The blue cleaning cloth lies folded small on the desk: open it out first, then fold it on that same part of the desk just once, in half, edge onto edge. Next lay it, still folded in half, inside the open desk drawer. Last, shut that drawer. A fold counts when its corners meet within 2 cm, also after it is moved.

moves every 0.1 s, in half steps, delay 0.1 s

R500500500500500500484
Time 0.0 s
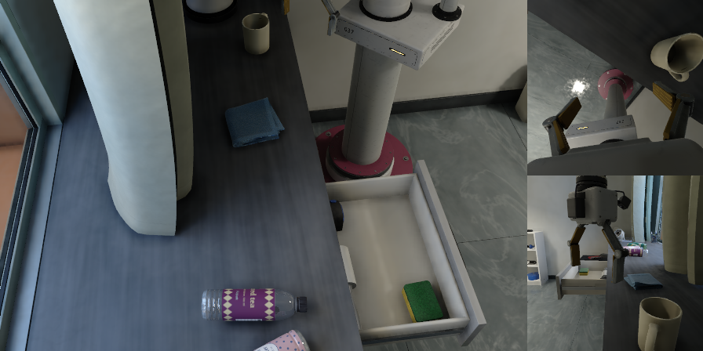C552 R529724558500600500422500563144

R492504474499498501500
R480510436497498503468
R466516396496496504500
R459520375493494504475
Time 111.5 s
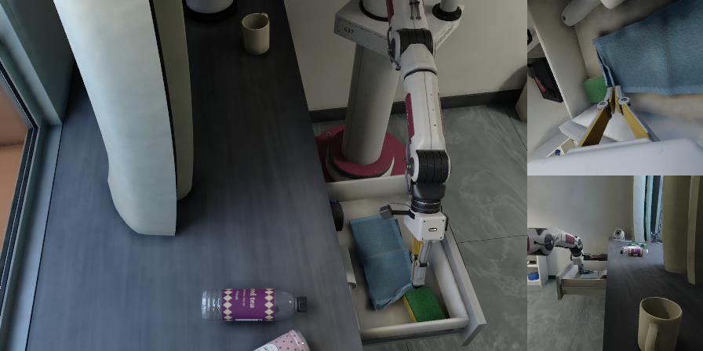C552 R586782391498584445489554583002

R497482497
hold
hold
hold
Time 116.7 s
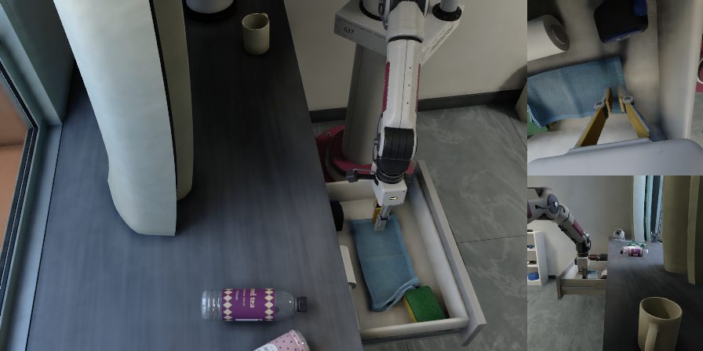C552 R569787433499599489490511599013

R495504552510500499500
R497498548510500499500
R500470525
R507438496500500500500
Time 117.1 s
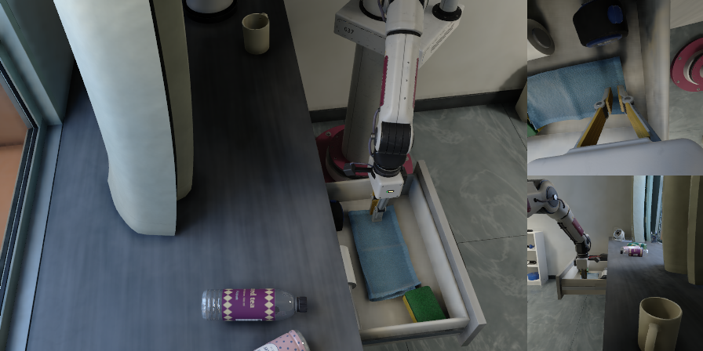C552 R569787441499600493490507599013

R520422458490500501500
R532422430480500503500
R541432413476500501500
R541442410473500501500
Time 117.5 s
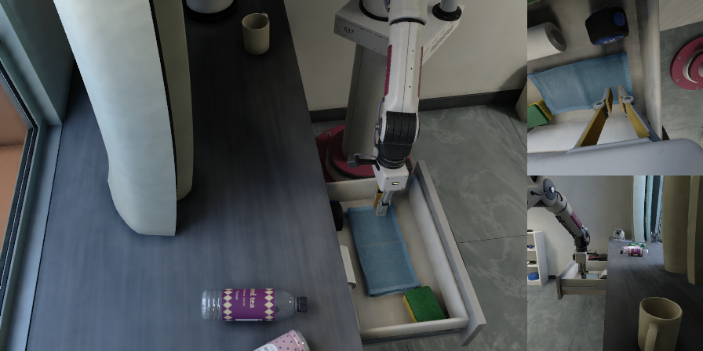C552 R571777437499599490490510599014

R536450420476500501500
R529462435482500501500
R519476459487500501500
R509488477
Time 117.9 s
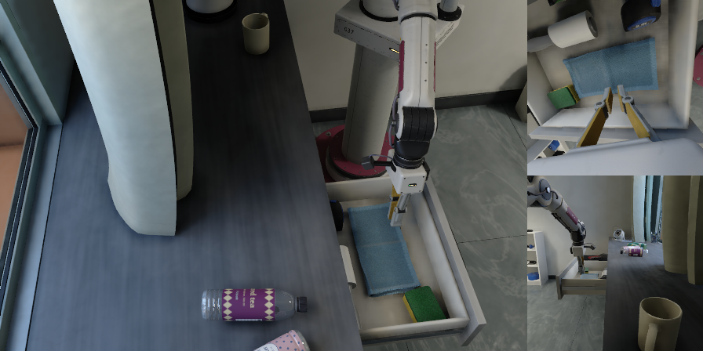C552 R577769424498597477489522597014

hold
hold
hold
hold
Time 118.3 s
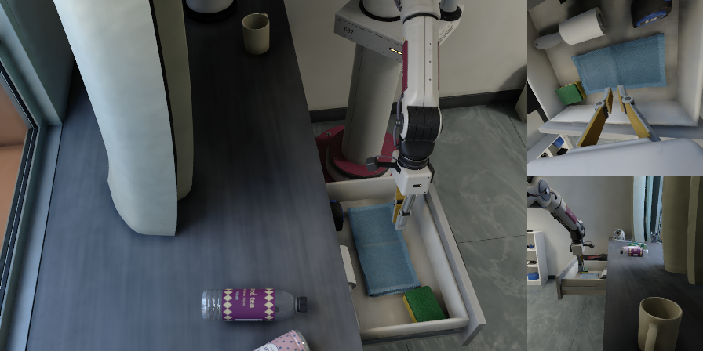C552 R578767422497597475490525596014

R508514459489500500500
R517526417477500500500
R524540382467500501500
R523540372465500501500
R520536383466500500500
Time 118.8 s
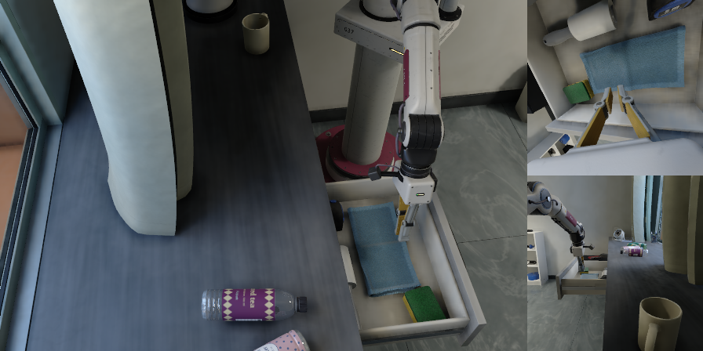C552 R579769415498595469490531595014

R515530401470500501500
R512520432
R508512462487500501500
hold
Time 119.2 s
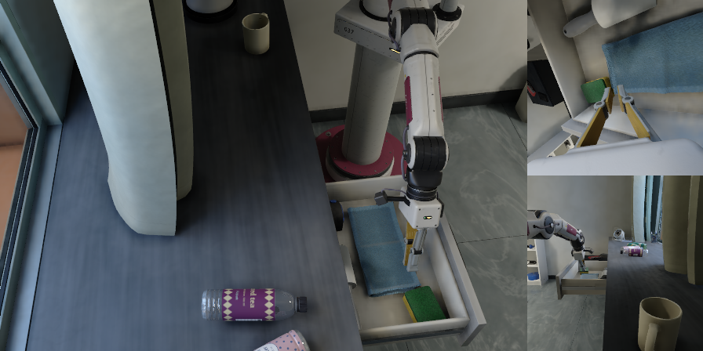C552 R582775396497588453489547588014

hold
hold
hold
R517518503496498487487
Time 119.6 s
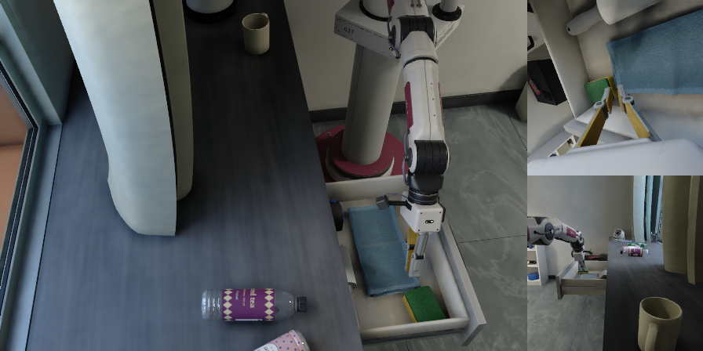C552 R583776394497587450489549586014

R534538506492496477500
R541556508490496473500
R532562507
R517554503496498490500
